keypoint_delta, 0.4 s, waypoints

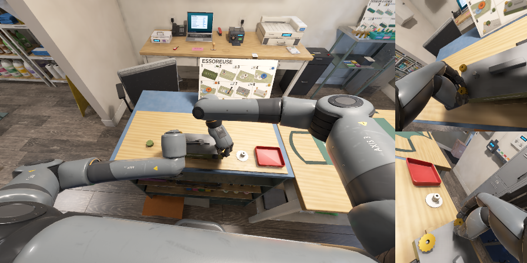R 110 558 320, 0 100 0, 52 0 -86, 17, tips 17 29 124, 25 63 124, 6 62 125, -14 43 56. L -90 560 333, 0 100 0, 33 0 -94, 17, tips 17 -28 123, 25 -61 125, 6 -63 124, -14 -43 57. Base. Head 6 53. Camera 643, 0 80 60, 100 0 0

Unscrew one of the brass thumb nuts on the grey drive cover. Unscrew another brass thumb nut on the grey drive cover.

R500500499505500508496500494t500497500i500503500m500503500r500500500 L499500498493500493505500506t500503500i500497500m500497500r500500500 B500500500
